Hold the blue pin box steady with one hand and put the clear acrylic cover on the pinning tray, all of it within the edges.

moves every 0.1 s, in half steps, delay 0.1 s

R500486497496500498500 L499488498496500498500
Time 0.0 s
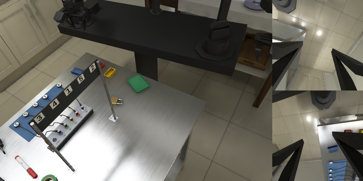C550 R409663498500600501590501456066 L613652399499600503590502455066

R501490492496498498500 L490488503494500500500
R500494484494494500500 L473490512491502502500
R499500474494486500500 L439496527488504505500
R500504466494478500500 L402502545484508508500
R498506460496470501500 L369510558481510511500
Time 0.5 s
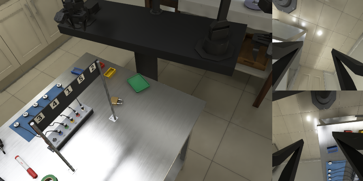C550 R409663497500600501590501457066 L612653400499600502590502455066

R498508457496466501500 L345520564478512514500
R498510454496462501500 L334522566479512515500
R501512452496462501500 L331520569477512516497
R500512450496462501500 L331518569480512517500
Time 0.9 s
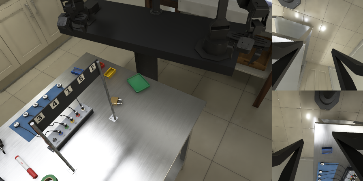C550 R409667492499600502597502477066 L588657409492599493587503451066

R499512449496462501500 L331518569477514516500
R498510447494462500500 L331524566480514517500
R498510447494462500500 L333530562482514515500
R499510449496462501500 L332532565483514514500
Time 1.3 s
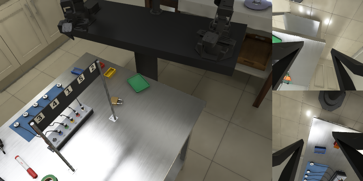C550 R409671485498600502600502500066 L560662420484597485584505445063

R500512450496462501500 L329530570480514514497
R500510453496462501500 L323528572480514514500
R498510457497462500500 L316522570479516518500
R497508456497462500500 L317520568479516518500
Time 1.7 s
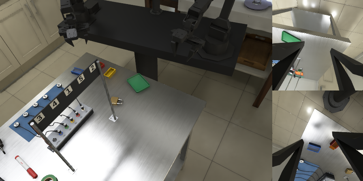C550 R409675478497600501597503522066 L533668431476594477580506440060

R496508454498462501500 L315514569477516519500
R496508454497462503500 L318512569477516519500
R497508450496462501500 L319512571480516520500
R497508450496462501500 L321510569480516520500
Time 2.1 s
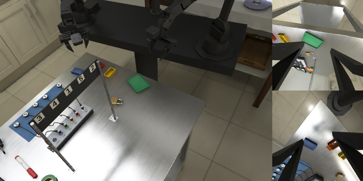C550 R409679472496600501590503544066 L505673442467589470576506435060

R497510450496462501500 L319510568480514520497
R496510451496462501500 L319510568480514520497
R494510450496462501500 L318510569479514518500
R494508450496462501500 L321512567479514518500
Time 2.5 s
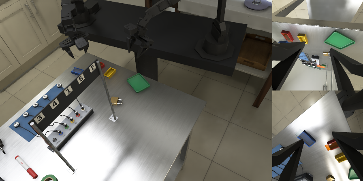C550 R409683465495600500578503563066 L478677453458583464571506430057

R496506451496462501500 L322514565479514518500
R497506453496462501500 L326514563480514517500
R500506453497462500500 L326508563481512518500
R500506456497466500500 L342506557483510517500
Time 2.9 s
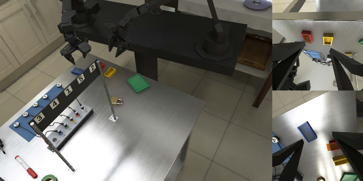C550 R409687458495600499561504579066 L451683463449576459565503424057

R501504460497470500500 L364506549484510516500
R500500469496478501500 L397506539487508513500
R499494477494484500500 L427504525491506511500
R500490484 L453496513
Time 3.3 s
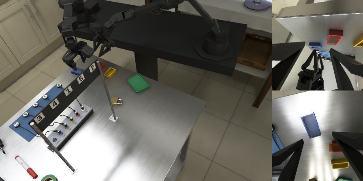C550 R410690453495600499546503589066 L429688472442569457561501420057

L473486505496500508500
hold
hold
R499484490494500500495
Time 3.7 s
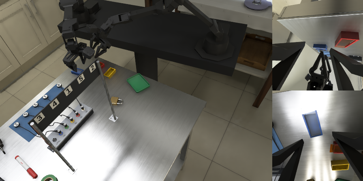C550 R410691452494600499543503590066 L424690473441567456560500420057

R500496487
R500510487494500502493
R499522490497500503500
R499530496498500504500
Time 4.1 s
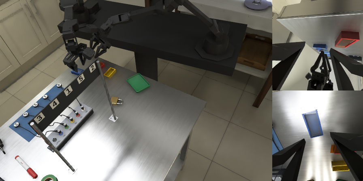C550 R410693451494600499543504590057 L424690473441567455560500420057

R500530500
R500524500498500501497
R500514497
R500506494
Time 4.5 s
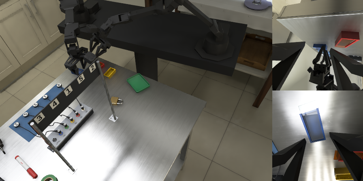C550 R409698451493600499543504590054 L424690473441567455560500420057

hold
hold
R500488494497500500500
R500486494497500500466
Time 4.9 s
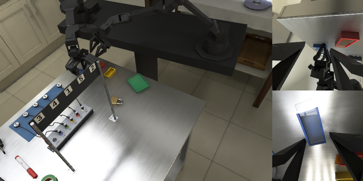C550 R409701451492600500543504590054 L424690473441567455560500420057

hold
hold
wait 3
R499482493496506498500
R501478492496514498500 L492474499
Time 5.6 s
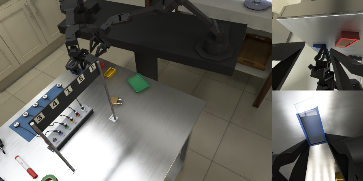C550 R409701451492600500542503591034 L424690473441567455560500420057

R499474490495526497500 L490476498
R498472488495540497500 L491476495500500506497
R497472490493554498500 L489478493
R495470491492570496500 L488478489500498506500
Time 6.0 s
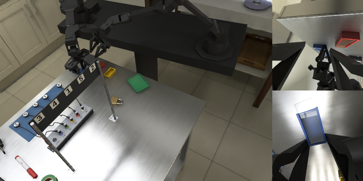C550 R409700451493600501553503585034 L423690473441567455560500420054

R493460495491584495500 L487480487
R492452499488594495500 L487480487
R490448503486602493500 L487482487
R490446506486604493500 L486484486500498506497
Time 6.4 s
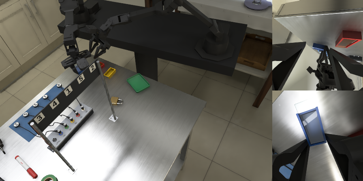C550 R409700452494600502585504553034 L423691472441567455560500420054

R491446508486604493500 L484486484
R491452511486604493500 L482486484
R492456512486600493500 L480486483
R495458512486596493500 L482486481500498506497
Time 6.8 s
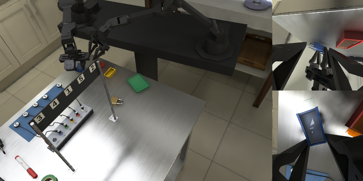C550 R407699454497600503600503495034 L421692470441567455561500421051

R495462512488590495500 L483486483
R495466512488580495500 L483488483
R495470509489570496500 L483488486500498506500
R495470507489560496500 L484486487
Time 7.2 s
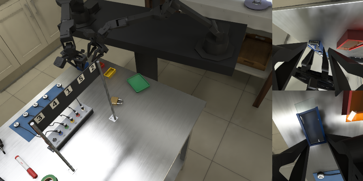C550 R406699458499600501583501444034 L419694468441566454561500421048

R494468502489548496500 L485484492
R494466500489538496500 L486482493
R496466498489528496500
R499466498492520496500 L491478495
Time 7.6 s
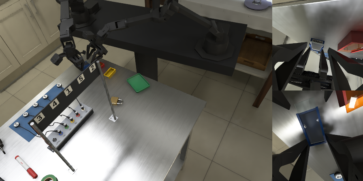C550 R405700460500600500563500422034 L418696467441566454562500421048

R502466496492512496500
hold
R505466493
hold
